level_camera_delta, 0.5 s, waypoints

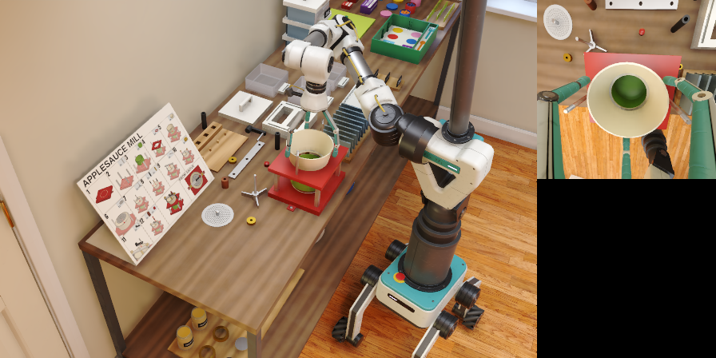R 132 1163 1378, -4 100 -8, 83 8 55, 153, tips 0 -83 200, 72 41 199, -72 41 199. Base. Camera 2119, 0 69 73, 100 0 0

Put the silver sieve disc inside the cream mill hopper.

R470450490502489501498t500503500i498499500m502499500 B500500500
